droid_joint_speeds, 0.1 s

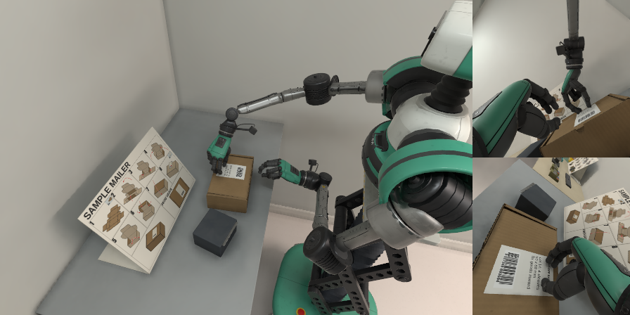R joints 71 18 -89 47 116 -53 -69, 567 -39 99, 1 1 -100, 14 99 1, 28, tips 15 26 124, 24 70 125, 6 68 125, -10 40 66, -21 39 60. L joints 28 11 -93 90 -69 -100 99, 395 -39 140, 86 18 -47, -46 -9 -88, 13, tips 15 -33 124, 24 -60 126, 6 -61 125, -10 -40 66, -21 -39 60. Torso joints 410. Base. Camera 263 647 878, 24 -68 -69, -94 -35 2

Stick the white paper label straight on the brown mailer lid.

[0.06, 0.13, -0.01, 0.23, -0.04, 0.01, 0.13, 0.69, 0.000, 0.000, 0.000, 0.000, 0.000, 0.000, 0.001, 0.011, -0.003, 0.000, 0.000, 0.000, 0.000, 0.000, 0.000, 0.00, 0.00, 0.00, 0.00, -0.01, -0.01, -0.01, 0.86, 0.000, 0.000, 0.000, 0.000, 0.000, 0.000, 0.000, 0.000, 0.000, 0.000, 0.000, 0.000, 0.000, 0.000, 0.000, 0.000, 0.000, 0.000, 0.00]
